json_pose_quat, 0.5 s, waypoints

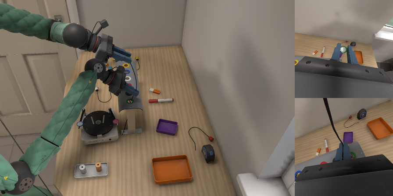R 724 236 221, 79 -6 -61, -8 -100 0, 1. L 697 214 433, 88 1 -47, 2 -100 0, 20. Base. Camera 742 -652 1078, 3 71 -71, 100 -3 1
{"right": {"position": [0.724, 0.236, 0.221], "rotation": [0.016, 0.898, -0.035, 0.439], "gripper": 0.001}, "left": {"position": [0.697, 0.214, 0.433], "rotation": [0.004, -0.859, -0.007, -0.513], "gripper": 0.020}, "base": [0.000, 0.000, 0.000]}

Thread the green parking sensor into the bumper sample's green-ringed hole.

{"right": {"position": [0.716, 0.230, 0.213], "gripper": 0.000}, "left": {"position": [0.696, 0.214, 0.424], "rotation": [0.004, -0.859, -0.007, -0.512], "gripper": 0.000}}
